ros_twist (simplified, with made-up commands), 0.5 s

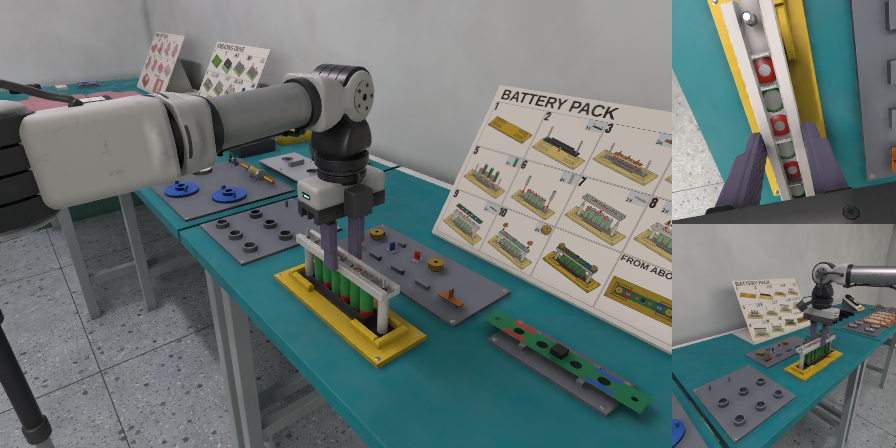R 699 -174 82, 1 0 -100, 96 28 1, 32. Base. Camera 506 -689 409, 30 84 -45, 94 -34 -1

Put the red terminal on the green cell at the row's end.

twist: {linear: {x: 0.000, y: 0.000, z: 0.018}, angular: {x: 0.00, y: 0.00, z: 0.00}}
gripper: {position: 0.044}
cmd_vel: {linear: {x: 0.000, y: 0.000}, angular: {z: 0.000}}
